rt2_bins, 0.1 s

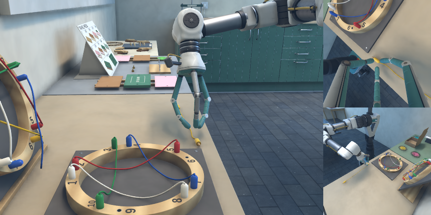R 394 -360 812, -4 42 -91, 9 -90 -42, 22, tips 0 -18 199, 15 9 199, -15 9 199. Base. Camera 506 465 1145, -2 -95 -32, -100 3 0

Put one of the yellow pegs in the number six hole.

0 128 128 127 128 128 128 223 128 128 128 128 128 128 128 128 128 128 128 128
